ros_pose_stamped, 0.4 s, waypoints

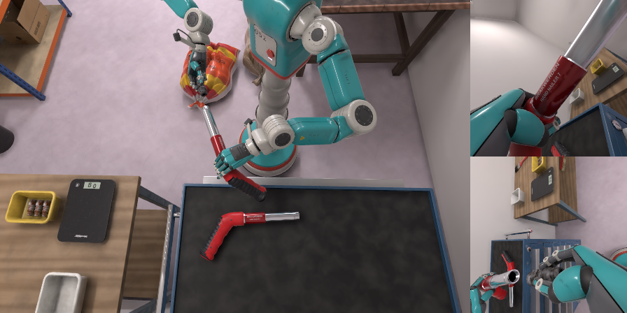R 331 -4 1099, 42 91 0, 48 -22 -85, 12, tips 10 20 82, 15 39 82, 4 44 83, -7 28 37, -14 28 34. L 441 201 1083, 56 -13 -82, -77 27 -58, 0, tips 10 -26 79, 13 -38 81, 3 -34 79, -8 -38 77, -18 -53 73. Camera 516 388 1685, -18 -28 -94, -73 68 -6
right_pose: {position: {x: 0.3311, y: -0.0044, z: 1.0993}, orientation: {x: -0.706, y: -0.041, z: -0.337, w: 0.622}}
right_gripper: {position: 0.0115}
right_thumb: {thumb_x: 0.0096, thumb_y: 0.0200, thumb_z: 0.0816}
right_index: {index_x: 0.0151, index_y: 0.0387, index_z: 0.0822}
right_middle: {middle_x: 0.0044, middle_y: 0.0442, middle_z: 0.0825}
right_ring: {ring_x: -0.0068, ring_y: 0.0280, ring_z: 0.0371}
right_little: {little_x: -0.0144, little_y: 0.0277, little_z: 0.0337}
left_pose: {position: {x: 0.4414, y: 0.2014, z: 1.0829}, orientation: {x: -0.557, y: 0.773, z: -0.229, w: 0.199}}
left_gripper: {position: 0.0002}
left_thumb: {thumb_x: 0.0097, thumb_y: -0.0257, thumb_z: 0.0788}
left_index: {index_x: 0.0130, index_y: -0.0375, index_z: 0.0809}
left_middle: {middle_x: 0.0027, middle_y: -0.0341, middle_z: 0.0785}
left_ring: {ring_x: -0.0083, ring_y: -0.0385, ring_z: 0.0773}
left_little: {little_x: -0.0185, little_y: -0.0530, little_z: 0.0726}

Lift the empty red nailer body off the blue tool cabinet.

right_pose: {position: {x: 0.3307, y: -0.0044, z: 1.0996}, orientation: {x: -0.705, y: -0.041, z: -0.337, w: 0.622}}
right_gripper: {position: 0.0002}
right_thumb: {thumb_x: 0.0114, thumb_y: 0.0320, thumb_z: 0.0776}
right_index: {index_x: 0.0148, index_y: 0.0350, index_z: 0.0813}
right_middle: {middle_x: 0.0040, middle_y: 0.0358, middle_z: 0.0793}
right_ring: {ring_x: -0.0069, ring_y: 0.0281, ring_z: 0.0369}
right_little: {little_x: -0.0141, little_y: 0.0277, little_z: 0.0337}
left_pose: {position: {x: 0.4343, y: 0.1819, z: 1.0846}, orientation: {x: -0.553, y: 0.775, z: -0.231, w: 0.200}}
left_gripper: {position: 0.0000}
left_thumb: {thumb_x: 0.0132, thumb_y: -0.0507, thumb_z: 0.0638}
left_index: {index_x: 0.0130, index_y: -0.0205, index_z: 0.0729}
left_middle: {middle_x: 0.0027, middle_y: -0.0340, middle_z: 0.0785}
left_ring: {ring_x: -0.0079, ring_y: -0.0355, ring_z: 0.0762}
left_little: {little_x: -0.0177, little_y: -0.0527, little_z: 0.0732}
